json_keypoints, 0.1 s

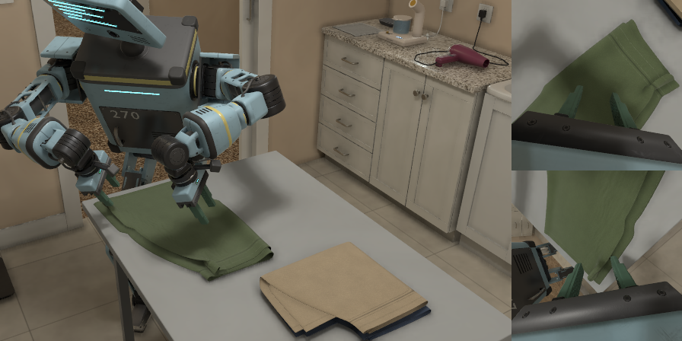R 482 30 891, -45 23 -86, 88 -3 -47, 50. L 536 305 895, -24 36 -90, 95 -11 -29, 50. Base. Camera 1803 597 1723, -87 -11 -48, -14 99 2
{"right": {"points": [536.5, 2.3, 994.8, 451.3, 30.9, 908.0, 513.3, 28.9, 874.9]}, "left": {"points": [564.0, 262.5, 1003.8, 569.0, 301.7, 885.2, 502.3, 309.2, 905.6]}, "base": [0.0, 0.0, 0.000]}

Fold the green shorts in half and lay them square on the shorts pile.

{"right": {"points": [538.5, 24.9, 999.3, 458.3, 42.5, 905.1, 522.8, 47.9, 877.4]}, "left": {"points": [538.8, 270.9, 1007.6, 545.7, 306.1, 887.8, 477.5, 305.0, 904.1]}, "base": [-0.1, 0.1, 0.000]}
